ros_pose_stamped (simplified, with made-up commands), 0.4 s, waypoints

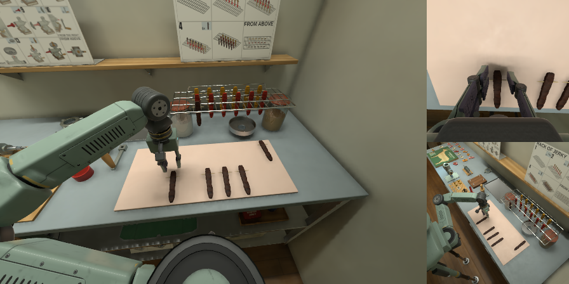R 581 108 59, 2 0 -100, 3 -100 0, 38. Base. Head -6 43. Camera 239 -9 476, 73 -8 -68, -11 -99 0
pose: {position: {x: 0.5812, y: 0.1080, z: 0.0595}, orientation: {x: 1.000, y: 0.016, z: 0.010, w: 0.001}}
gripper: {position: 0.0375}
base: {forward: 0.0000, left: 0.0000, turn_left: 0.000}
head: {pan: -0.110, tilt: 0.751}

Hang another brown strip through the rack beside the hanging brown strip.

pose: {position: {x: 0.5801, y: 0.1089, z: 0.0298}, orientation: {x: 1.000, y: 0.014, z: 0.000, w: -0.002}}
base: {forward: -0.0001, left: 0.0001, turn_left: 0.000}
